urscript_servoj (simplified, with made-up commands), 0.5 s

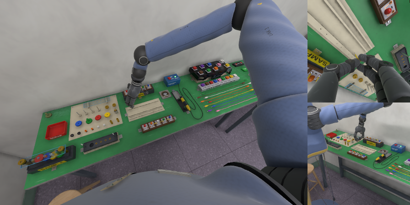R joints 101 19 -115 113 -49 6 28, 621 106 97, -9 30 -95, -89 41 21, 0, tips 0 -8 176, 15 8 178, -15 4 177. Torso joints 722. Base. Head -5 52. Camera 132 -9 731, 61 -5 -79, -8 -100 0
servoj([1.7573, 0.3365, -2.0158, 1.9642, -0.8489, 0.0994, 0.4960])
rq_move(255)
set_thumb([0.000, -0.008, 0.176])
set_index([0.015, 0.008, 0.178])
set_middle([-0.015, 0.004, 0.177])
set_torso([0.722])
set_base([0.000, 0.000, 0.0000])
set_head([-0.0832, 0.9094])

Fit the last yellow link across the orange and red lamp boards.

servoj([1.7596, 0.4669, -2.0377, 2.1973, -0.8542, 0.0263, 0.5857])
set_thumb([0.000, -0.004, 0.174])
set_index([0.015, 0.004, 0.176])
set_middle([-0.015, 0.000, 0.175])
set_torso([0.724])
set_base([0.000, 0.000, -0.0002])
